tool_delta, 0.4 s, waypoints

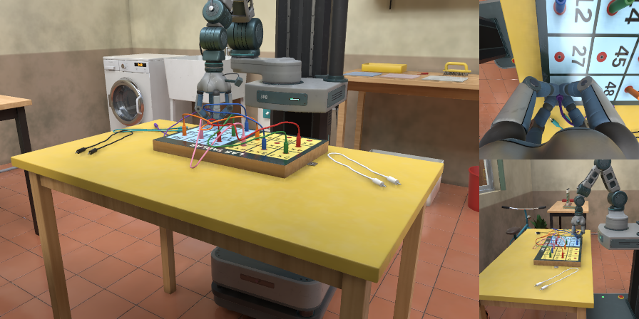R -86 295 1342, -2 100 -1, -98 -2 -20, 5, tips 0 -8 152, 9 0 152, 0 15 155, -14 0 155. Base. Camera 349, 0 31 95, 100 1 0

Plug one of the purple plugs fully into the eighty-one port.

R499501501501500500495t500516489i471500477m500463472r537500472 B500500500
